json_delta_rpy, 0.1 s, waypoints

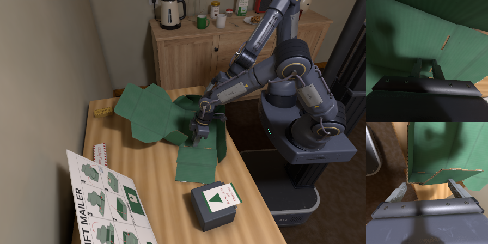R 417 -83 105, 45 -7 -89, 89 9 45, 110. L 542 121 17, 23 0 -97, -4 100 -1, 26. Base. Camera 627 788 758, -4 -73 -68, -100 6 -1

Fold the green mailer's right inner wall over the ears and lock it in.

{"right": {"position": {"x": 38.9, "y": 13.4, "z": -5.8}, "rotation": {"roll": 0.9, "pitch": 1.9, "yaw": -1.5}}, "left": {"position": {"x": -2.4, "y": 6.1, "z": -13.5}, "rotation": {"roll": 0.6, "pitch": 0.7, "yaw": 0.1}, "grip": 0.25}, "base": {"forward": 0.0, "left": 0.2, "turn_left": 0.0}}
